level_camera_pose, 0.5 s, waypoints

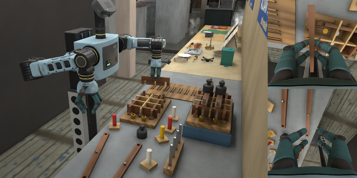R -190 478 899, 0 100 0, -100 0 5, 26, tips 19 -21 131, 19 21 131, -19 21 131, -19 -21 131. L 141 525 1405, 1 100 2, -22 2 -98, 5, tips 18 9 130, 19 -12 131, -19 -12 130, -19 10 130. Base. Camera 693, 0 39 92, 100 0 0
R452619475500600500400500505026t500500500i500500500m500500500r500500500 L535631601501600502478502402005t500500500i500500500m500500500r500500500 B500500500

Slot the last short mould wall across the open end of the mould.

Rm500501500 L532640594500600501462501408000t500477487i500535477m500535477r500469479
